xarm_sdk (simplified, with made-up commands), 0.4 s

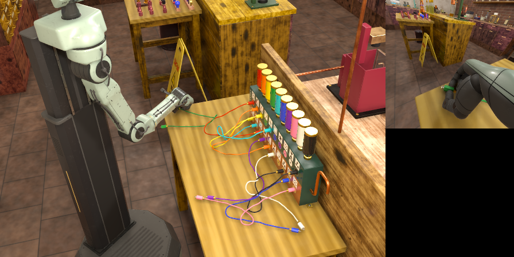R -60 589 -4, -44 -2 -90, -5 100 0, 1, tips 23 40 127, 25 68 129, 8 53 85, -14 48 75. Base. Camera 1251 -811 1331, -52 60 -61, 78 62 -6
arm.set_servo_cartesian([-60.2, 589.0, -3.5, -179.7, -25.9, -177.5])
arm.set_gripper_position(8)
arm.move_thumb(22.6, 40.3, 126.9)
arm.move_index(24.7, 68.1, 129.0)
arm.move_middle(8.3, 52.7, 84.8)
arm.move_ring(-13.5, 48.3, 75.0)
base.move(0.0, 0.0, 0.0)

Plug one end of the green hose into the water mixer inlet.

arm.set_servo_cartesian([-60.3, 589.3, -2.1, -179.7, -26.0, -177.5])
arm.set_gripper_position(0)
arm.move_thumb(24.4, 54.2, 121.4)
arm.move_index(27.5, 55.5, 122.9)
arm.move_middle(8.4, 52.8, 77.9)
arm.move_ring(-13.5, 49.4, 70.7)
base.move(0.2, 0.0, 0.0)
